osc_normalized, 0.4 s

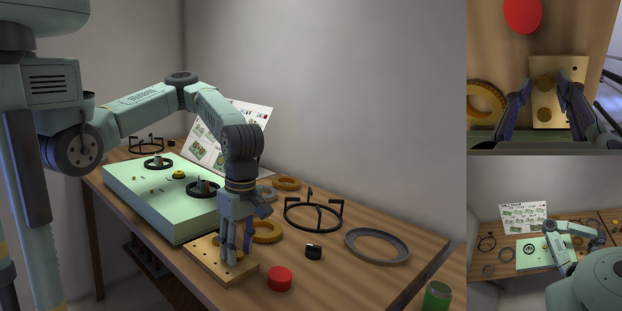R 423 -302 38, 0 0 -100, -98 21 0, 43. Base. Camera -51 -640 445, 76 57 -31, 61 -79 3

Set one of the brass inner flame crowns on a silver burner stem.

[0.000, 0.000, 0.000, 0.000, 0.000, 0.000, 1.00, 0.000, 0.000, 0.000]
